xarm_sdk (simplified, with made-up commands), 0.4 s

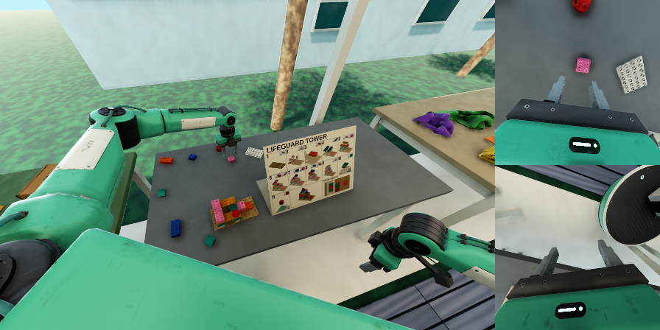R 362 -326 78, 0 -1 -100, -84 54 -1, 80. L 697 264 81, -1 -1 -100, 69 -73 0, 48. Base. Head 15 48. Camera 132 19 668, 64 17 -74, 26 -97 0
right.set_servo_cartesian([361.8, -325.9, 78.5, -179.6, -0.5, -122.7])
right.set_gripper_position(618)
left.set_servo_cartesian([696.7, 263.6, 81.3, 179.9, 0.7, 43.4])
left.set_gripper_position(374)
base.move(0.0, 0.0, 0.0)
head.move(15.0, 47.9)

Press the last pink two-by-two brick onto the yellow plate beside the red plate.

right.set_servo_cartesian([361.8, -325.6, 78.5, -179.5, -0.5, -122.7])
left.set_servo_cartesian([713.4, 265.6, 52.2, 179.7, 0.2, 43.9])
base.move(-0.1, -0.1, 0.0)
head.move(14.8, 47.9)
